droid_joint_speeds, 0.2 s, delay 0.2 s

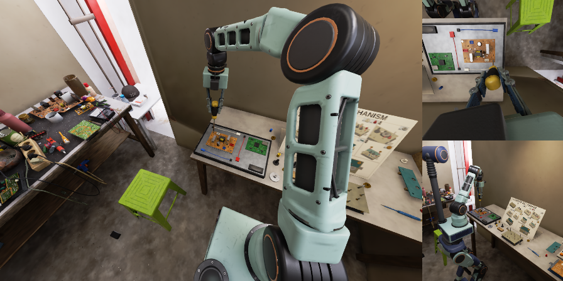R joints -17 39 31 75 -19 73 -145, 486 342 1013, -3 0 -100, -24 97 1, 31. Torso joints 335. Base. Camera -11 162 1463, 56 22 -80, 37 -93 0

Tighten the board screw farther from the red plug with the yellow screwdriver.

[-0.03, 0.04, -0.05, 0.00, 0.02, -0.03, 0.14, 0.83, 0.000, 0.000, 0.000, 0.00]
